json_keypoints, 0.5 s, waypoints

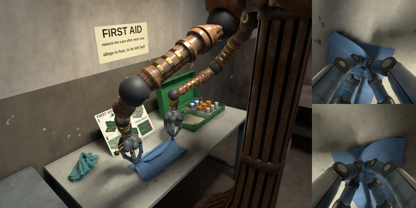R 458 44 894, -5 15 -99, -49 86 15, 0, tips 0 -10 181, 10 1 179, 0 10 180, -10 -1 178. L 496 402 892, -7 -14 -99, 63 76 -16, 0, tips 0 9 180, 11 1 181, 0 -10 179, -10 -1 178. Base. Camera -231 1122 1678, 56 -73 -40, -81 -59 -5
{"right": {"points": [464.0, 26.0, 1012.3, 463.4, 35.5, 892.2, 453.6, 52.8, 895.3], "thumb": [0.0, -9.6, 180.7], "index": [9.9, 0.9, 179.2], "middle": [-0.3, 10.2, 180.3], "ring": [-10.3, -1.3, 178.5]}, "left": {"points": [504.4, 418.7, 1010.9, 502.2, 409.1, 890.9, 489.5, 393.9, 894.0], "thumb": [0.0, 9.1, 179.6], "index": [10.8, 1.4, 180.8], "middle": [0.3, -10.1, 178.8], "ring": [-9.7, -1.5, 177.8]}, "base": [0.0, 0.0, 0.000]}

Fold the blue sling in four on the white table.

{"right": {"points": [494.7, 25.9, 978.5, 491.7, 32.2, 858.2, 482.7, 49.9, 861.1], "thumb": [0.0, 18.5, 162.1], "index": [-24.3, 0.0, 153.6], "middle": [0.2, -26.4, 152.9], "ring": [23.2, 0.3, 153.4]}, "left": {"points": [534.5, 410.5, 978.0, 530.3, 406.5, 857.8, 518.6, 390.4, 860.4], "thumb": [0.0, -15.8, 162.9], "index": [-26.7, 0.0, 153.3], "middle": [-0.3, 23.2, 153.8], "ring": [21.9, 0.0, 154.8]}}
